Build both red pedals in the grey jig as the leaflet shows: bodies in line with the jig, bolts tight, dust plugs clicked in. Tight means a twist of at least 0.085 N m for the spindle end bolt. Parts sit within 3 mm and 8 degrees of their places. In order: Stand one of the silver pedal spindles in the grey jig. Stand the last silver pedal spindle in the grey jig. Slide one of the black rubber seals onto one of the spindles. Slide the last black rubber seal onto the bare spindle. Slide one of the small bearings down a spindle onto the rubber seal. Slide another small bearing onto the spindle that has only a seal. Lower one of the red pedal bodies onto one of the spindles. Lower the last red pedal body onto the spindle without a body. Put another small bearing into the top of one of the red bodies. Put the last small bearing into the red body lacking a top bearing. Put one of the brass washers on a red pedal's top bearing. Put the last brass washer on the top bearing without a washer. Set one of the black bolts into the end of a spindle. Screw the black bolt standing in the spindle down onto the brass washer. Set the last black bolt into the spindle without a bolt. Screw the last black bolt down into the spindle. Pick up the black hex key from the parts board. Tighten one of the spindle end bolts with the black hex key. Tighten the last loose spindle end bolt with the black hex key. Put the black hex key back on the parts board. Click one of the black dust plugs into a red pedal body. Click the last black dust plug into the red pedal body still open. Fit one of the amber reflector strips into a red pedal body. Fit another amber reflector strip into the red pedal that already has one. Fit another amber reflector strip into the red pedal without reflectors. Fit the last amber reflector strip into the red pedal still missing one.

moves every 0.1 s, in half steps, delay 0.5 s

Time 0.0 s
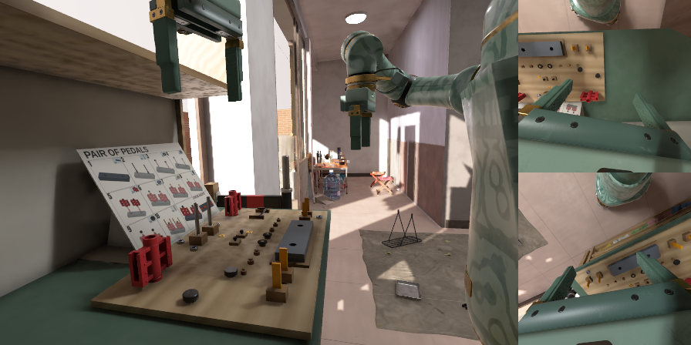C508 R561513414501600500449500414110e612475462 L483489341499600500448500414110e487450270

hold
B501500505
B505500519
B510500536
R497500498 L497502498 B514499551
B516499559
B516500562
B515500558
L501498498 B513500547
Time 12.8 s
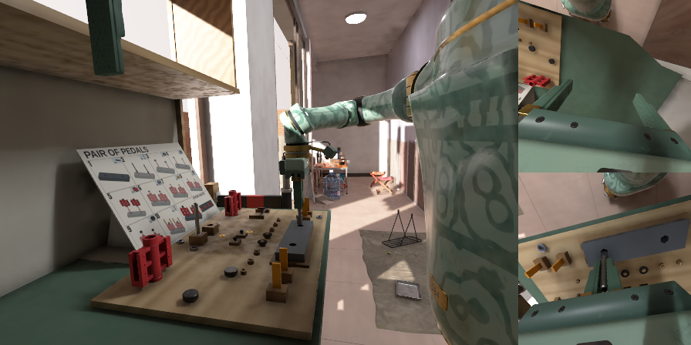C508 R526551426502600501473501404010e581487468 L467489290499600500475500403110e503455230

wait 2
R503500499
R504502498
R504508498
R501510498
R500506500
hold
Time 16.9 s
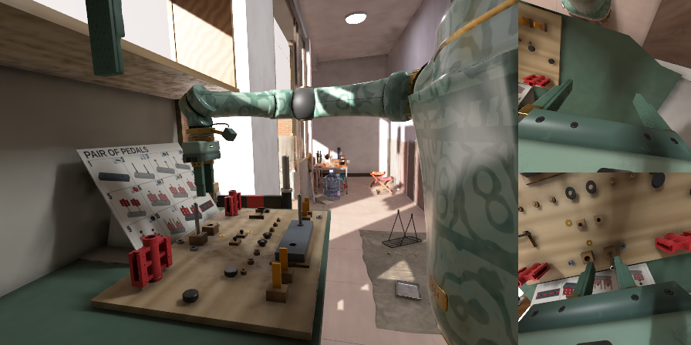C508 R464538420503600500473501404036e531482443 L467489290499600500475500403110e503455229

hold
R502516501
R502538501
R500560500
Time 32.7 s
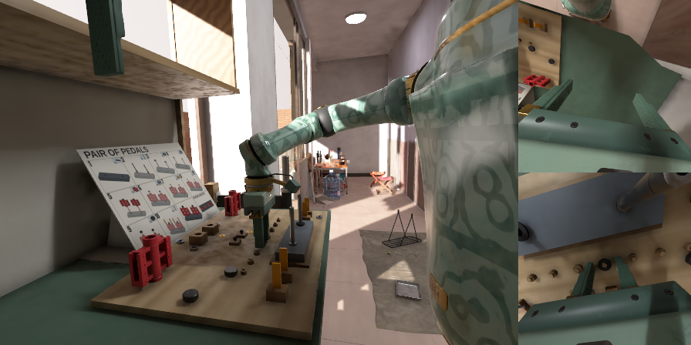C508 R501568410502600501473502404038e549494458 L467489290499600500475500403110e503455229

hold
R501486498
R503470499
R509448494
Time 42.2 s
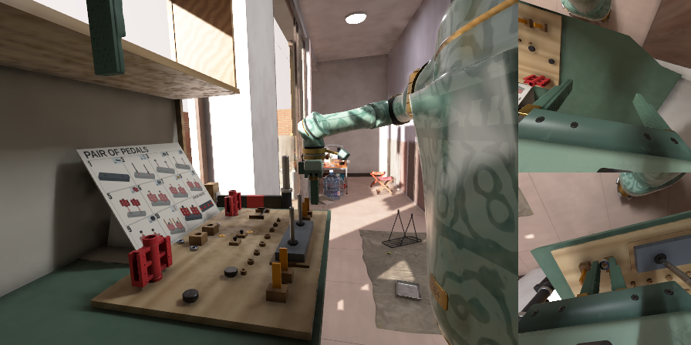C508 R540553447502600500472500404018e609488466 L467489290499600500476500403110e503455229

R481502469
R495512490
R499508497
hold
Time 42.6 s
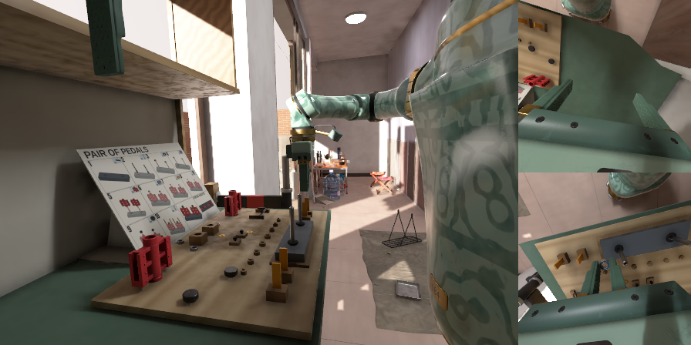C508 R530540431502600500473501404018e592484469 L467489290499600500475500403110e503455229

hold
hold
R502502501
R502506501
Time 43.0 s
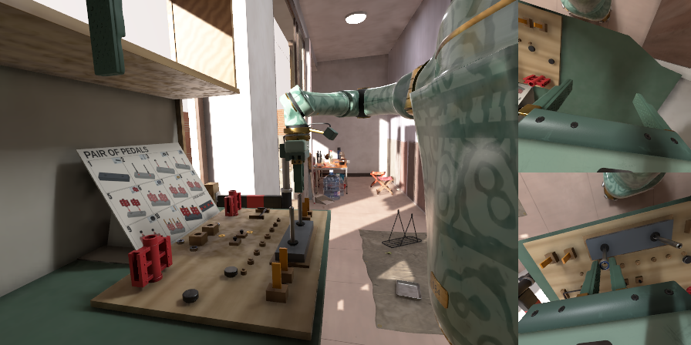C508 R526540425502600500472500404018e582481468 L467489290499600500475500403110e503454229

R502508501
R503508499
hold
hold
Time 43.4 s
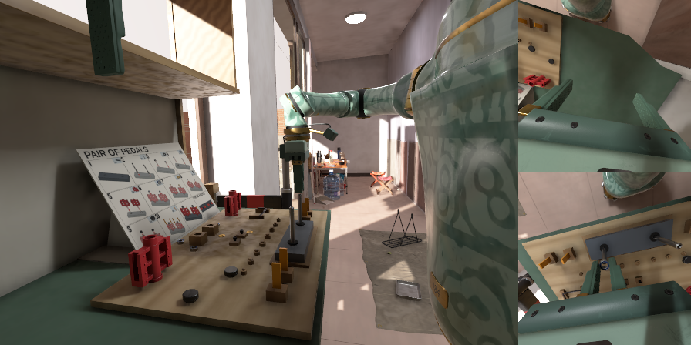C508 R526540425502600500473500404018e582481468 L467489290499600500475500403110e503454229

hold
R500512500500500500507
R500526500
R500542500
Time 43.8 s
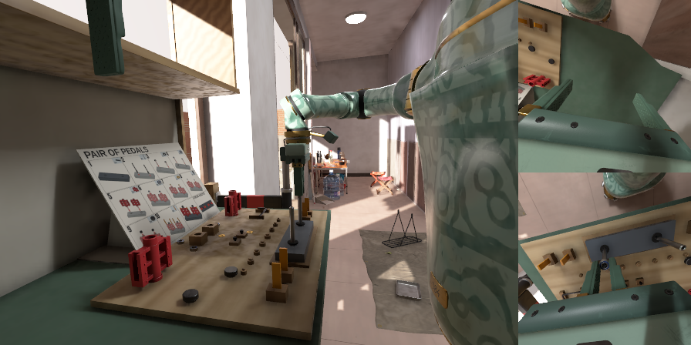C508 R526542425502600500473500404018e582482468 L467489290499600500476500403110e503454229

R501554498
R501558498
R501554498
R502540501
R502524501
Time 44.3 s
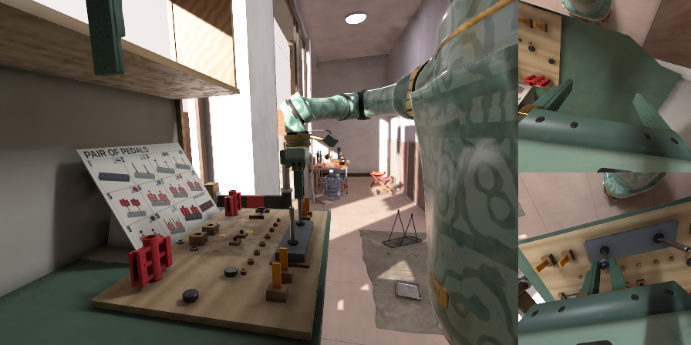C508 R526545425502600500473500404018e582483468 L467489290499600500476500403110e503454229

hold
R501502498
hold
hold
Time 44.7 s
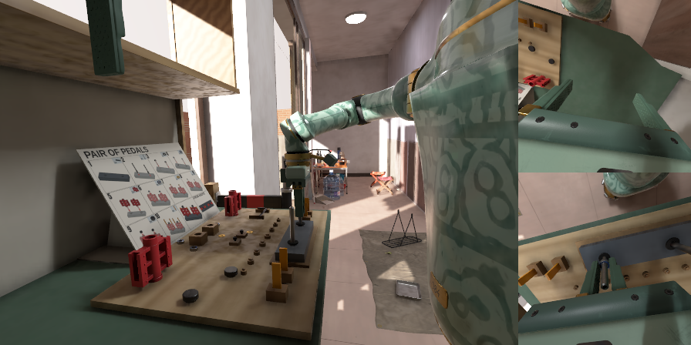C508 R526557425502600500473501404018e580487468 L467489290499600500475500403110e503454229

R502498501500500500515
R502498501500500500514
hold
hold
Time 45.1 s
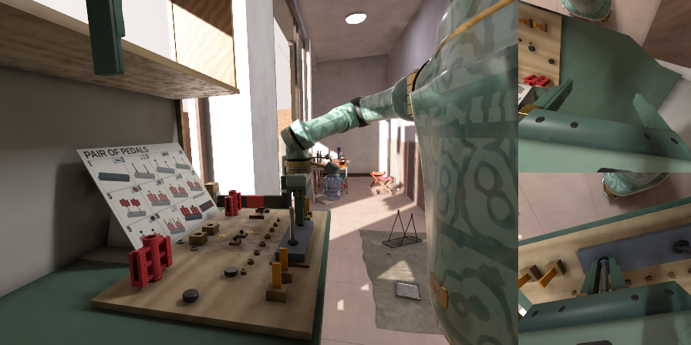C508 R526561425502600500472500404018e580488468 L467489290499600500475500403110e503454229

R497498501
R486492503
R471484505
R443482500500510500500
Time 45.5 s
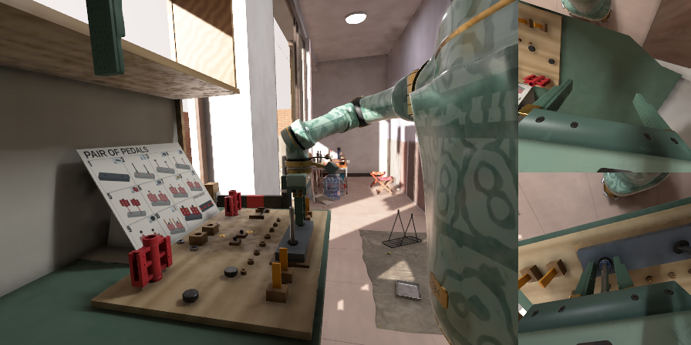C508 R526560425502600500473500404032e580488468 L467489290499600500475500403110e503454229

R421482491500522500500e426486487
R410486482500530500500e412484478
R411490477502536501500e414486475
R416492476501538503500
R422494477499536502500
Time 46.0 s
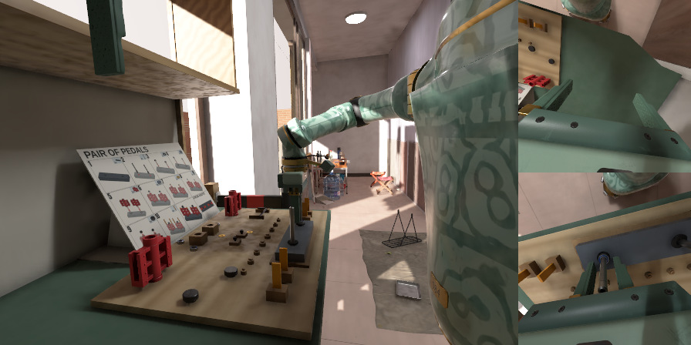C508 R523559426502600500472500404032e578487468 L467489290499600500475500403110e503454229

R425494477499536502500
R429498477502538501500
R428500476502538501500
R426500475499536502500
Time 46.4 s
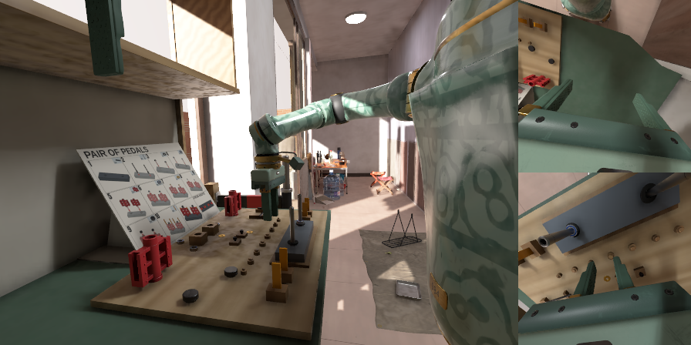C508 R505556423503600500453501412032e560484463 L467489290499600500475500403110e503455229

R422504475499536502500
R418506472502536501500
R418512472502534501500
R424520474501528503500
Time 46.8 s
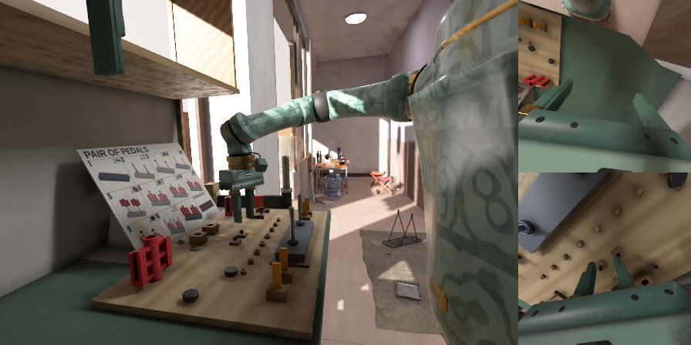C508 R490556419502600500433502426032e545483456 L467489290499600500475500403110e503455230

R450524483501518503500
R479524492
R496516500
hold
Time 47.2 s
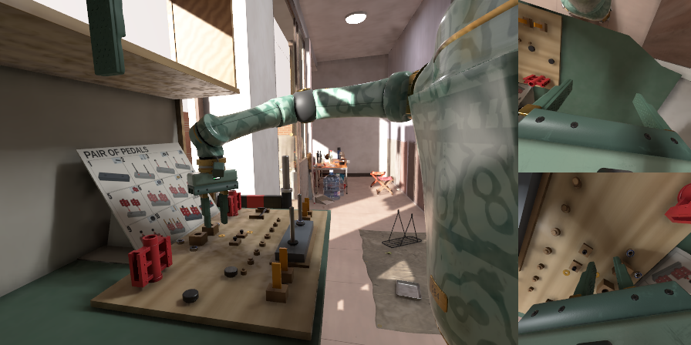C508 R471556413503600501413503450032e531483444 L467489290499600500475500403110e503455230

hold
hold
hold
R503516499500502500500
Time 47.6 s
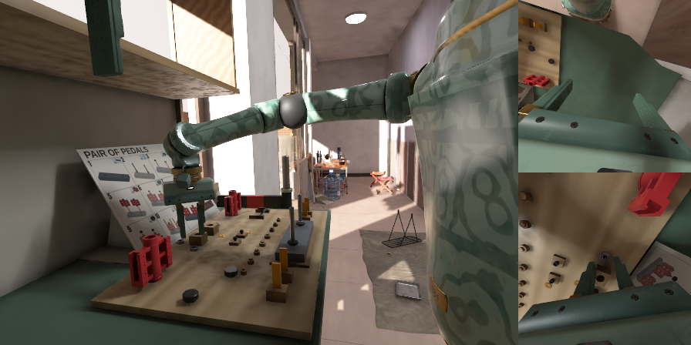C508 R459561409502600501407503463032e523487433 L467489290499600500475500403110e503455230

R503530499
R503534499
R500526500
R502516501
hold
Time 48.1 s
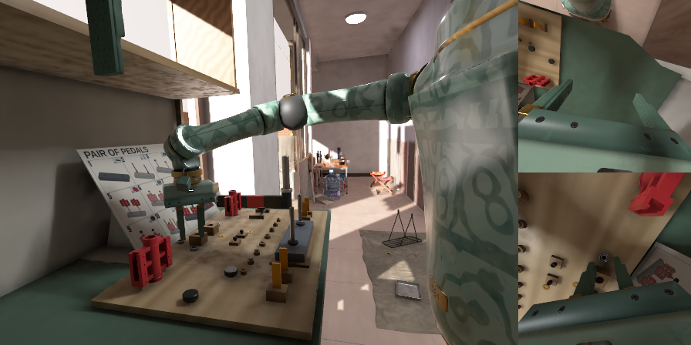C508 R459562409502600501407502463032e523488433 L467489290499600500475500403110e503455229

hold
R501498498
R501498498500500500468
hold
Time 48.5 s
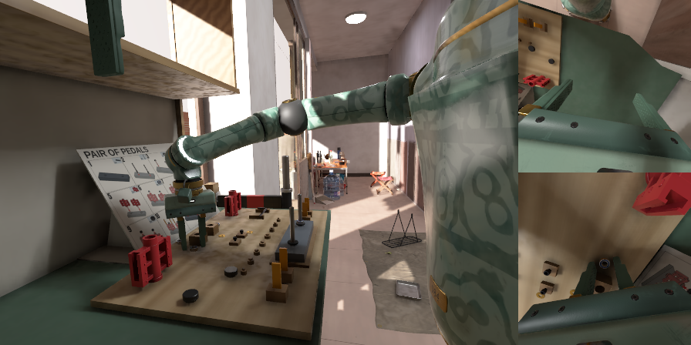C508 R459568409502600501407502464032e523492432 L467489290499600500475500403110e503455229

hold
hold
R502496501
R508486498500496500500
R518472494499492502500
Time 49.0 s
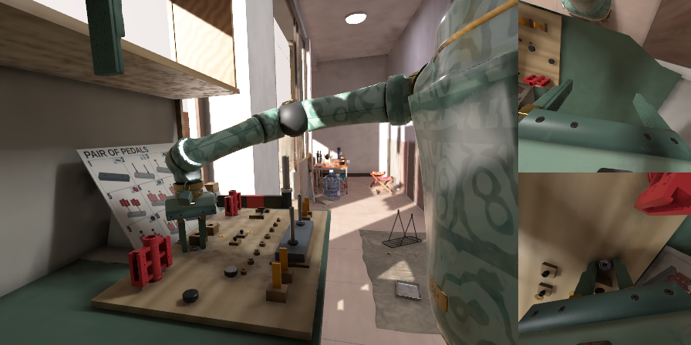C508 R459569409502600501407502464024e523492432 L467489290499600500475500403110e503455229

R540456489500484500500
R563446485498474499500
R573446484498468499500
R574452483499464497500
R570458482501464498500
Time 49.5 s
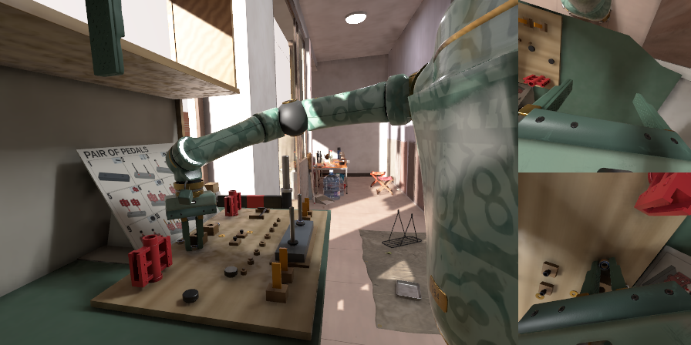C508 R460568409502600501407502462018e523491433 L467489290499600500475500403110e503455229

R567462483501464498500
R567464483499464497500
R567466483499464497500
R569466484501462498500
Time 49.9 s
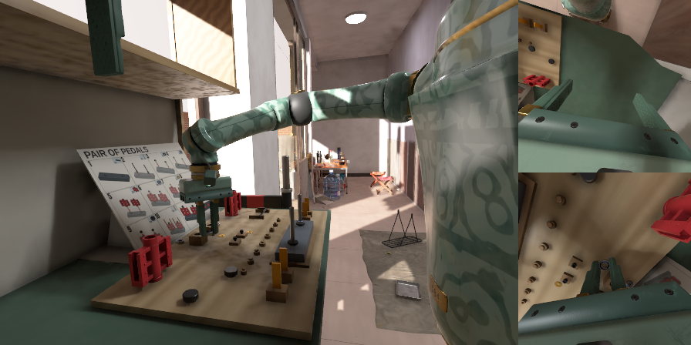C508 R472558406500600500415501447018e530484442 L467489290499600500475500403110e503455229

R572466483501462498500
R578466480499464497500
R584468479499466497500
R581474480500470500500
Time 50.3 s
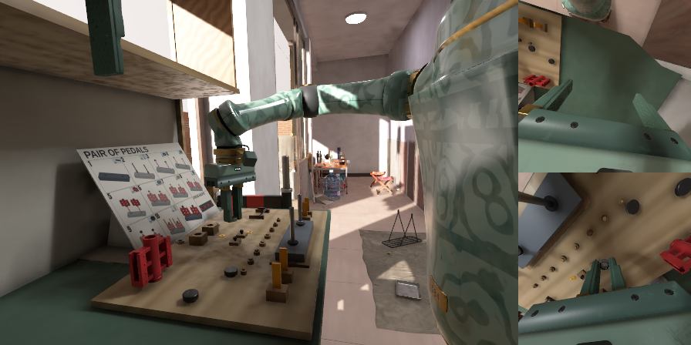C508 R486549402501600500432501426018e537479449 L467489290499600500475500403110e503455229

R573486482500476500500
R547502489499486497500
R520512494499494497500
R506512499
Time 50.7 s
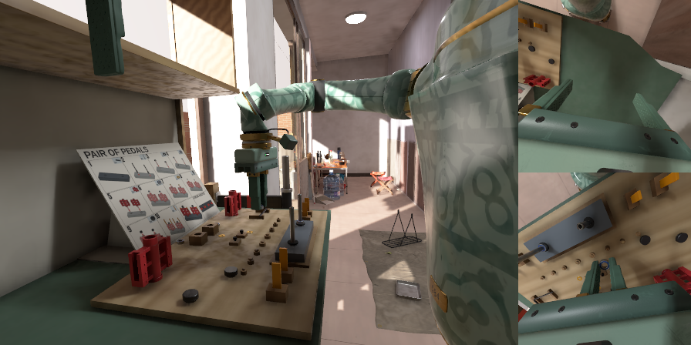C508 R502542398501600500455501411018e544476454 L467489290499600500475500403110e503455229

hold
hold
R501498498
hold
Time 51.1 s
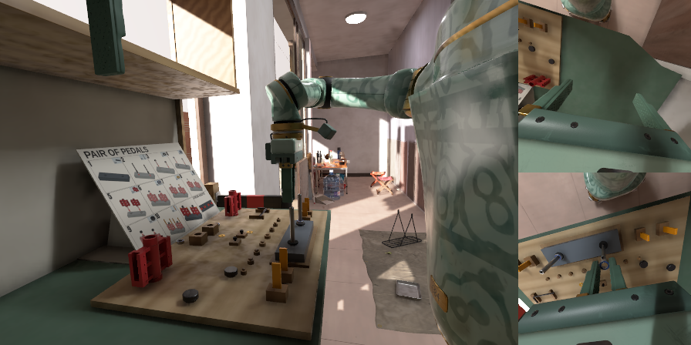C508 R516539395501600500471501404018e550474457 L467489290499600500475500403110e503455229

R500502500
R502506501500498500500
R502508501
R501508498
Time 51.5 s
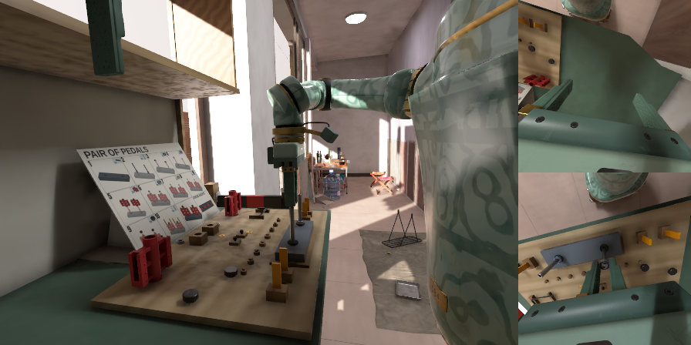C508 R517540395501600500472501404018e549475457 L467489290499600500475500403110e503455229

R501506498
hold
hold
hold
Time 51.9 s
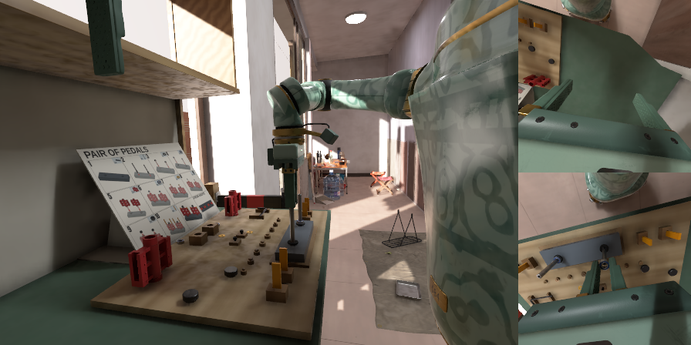C508 R517541395502600500473501404018e549475457 L467489290499600500475500403110e503455229

R500510500500500500507
R500524500
R500544500
R502556501
R503558499
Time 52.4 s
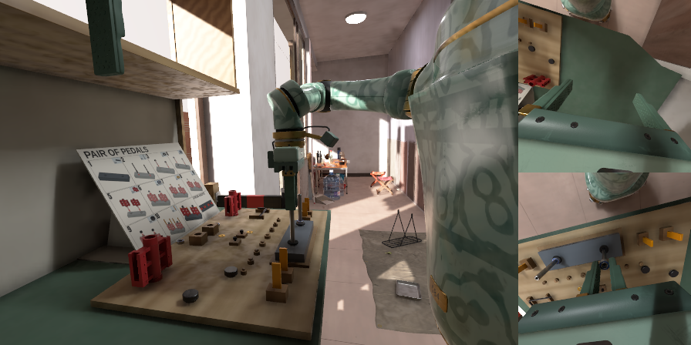C508 R517543395501600500473501404018e549476457 L467489290499600500475500403110e503455229

R501554498
R501540498
R502524501
R500510500
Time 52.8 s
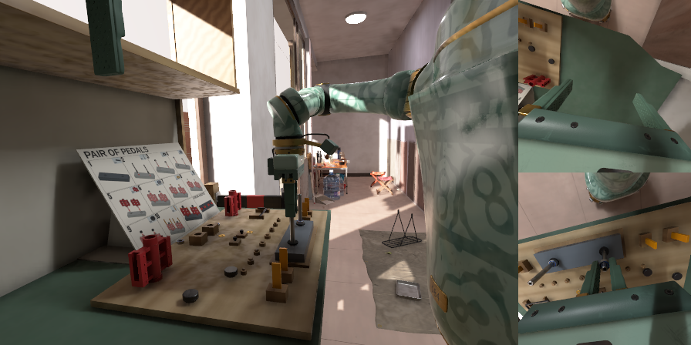C508 R517548395502600500473501404018e548479457 L467489290499600500475500403110e503455229

R500502500
hold
hold
R501498498500500500540
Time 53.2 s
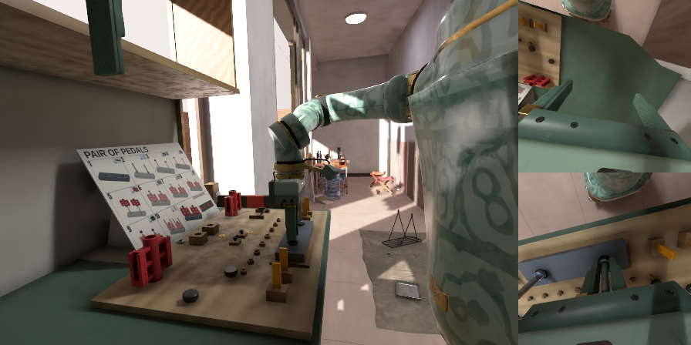C508 R517559395502600500473501404018e547486457 L467489290499600500475500403110e503455229

R501498498500500500540
R501498498500500500540
R500500500502500501540
R502500501502500501540
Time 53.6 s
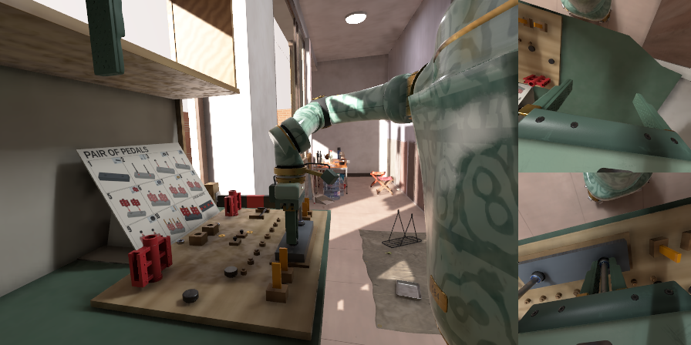C508 R517561395502600500473501404018e547487457 L467489290499600500475500403110e503455229

R502498501500500500523
hold
hold
hold
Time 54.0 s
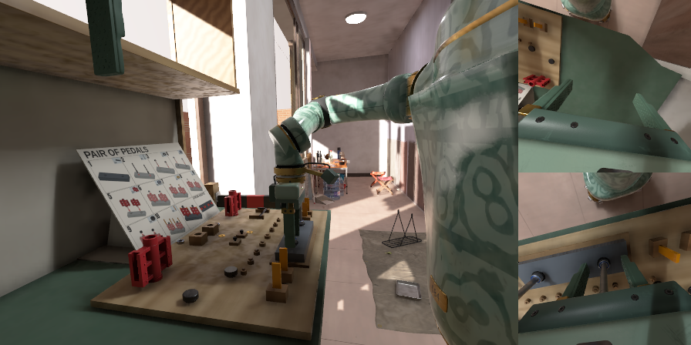C508 R517561395502600500473501404072e547487457 L467489290499600500475500403110e503455229

R489494503
R475486510
R462476531
R454472554
R452470576
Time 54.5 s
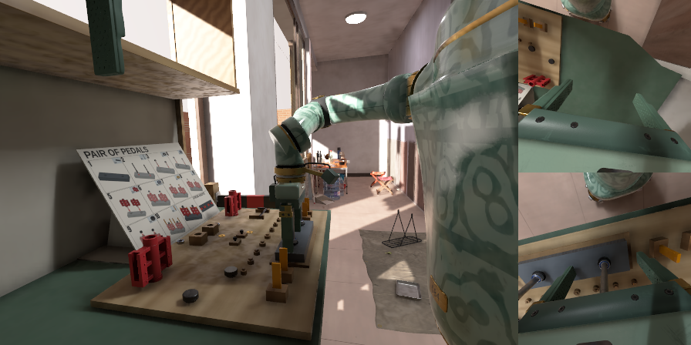C508 R517561395501600501473501404110e547487457 L467489290499600500475500403110e503455229

R454470592
R458472597
R459474599
R459476599
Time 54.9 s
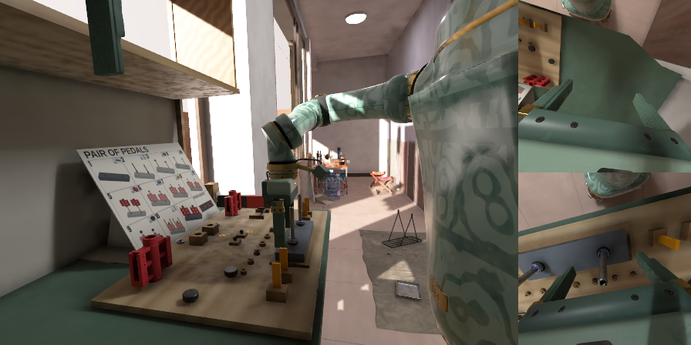C508 R512558398501600501473501404110e547486457 L467489290499600500475500403110e503455229

R462476599
R464478600
R464478600
R463480602
